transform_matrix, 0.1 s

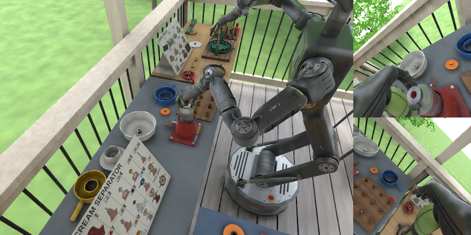R 478 -177 391, -1 0 -100, 96 26 -1, 96, tips 15 -12 123, 21 106 124, 4 106 125, -13 107 122, -28 104 102. L 526 247 215, 5 2 -100, -94 -33 -5, 33, tips 15 -19 124, 24 -68 125, 7 -67 125, -10 -43 56, -22 -42 51. Base. Camera 248 1006 964, 28 -64 -72, -92 -39 -1
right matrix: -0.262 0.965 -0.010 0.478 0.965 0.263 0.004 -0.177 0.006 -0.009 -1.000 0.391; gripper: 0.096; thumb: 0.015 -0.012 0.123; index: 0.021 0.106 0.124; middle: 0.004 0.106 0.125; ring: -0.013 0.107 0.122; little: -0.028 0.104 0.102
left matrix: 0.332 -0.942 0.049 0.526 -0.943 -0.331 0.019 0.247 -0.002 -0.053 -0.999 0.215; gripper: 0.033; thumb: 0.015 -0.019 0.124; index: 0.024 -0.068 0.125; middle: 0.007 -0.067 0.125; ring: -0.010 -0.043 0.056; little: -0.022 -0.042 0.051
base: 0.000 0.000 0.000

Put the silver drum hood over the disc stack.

right matrix: -0.262 0.965 -0.010 0.478 0.965 0.262 0.003 -0.177 0.006 -0.009 -1.000 0.391
left matrix: 0.332 -0.942 0.050 0.527 -0.943 -0.331 0.019 0.248 -0.001 -0.053 -0.999 0.211; gripper: 0.019; thumb: 0.015 -0.030 0.122; index: 0.023 -0.063 0.124; middle: 0.006 -0.062 0.123; little: -0.021 -0.041 0.052
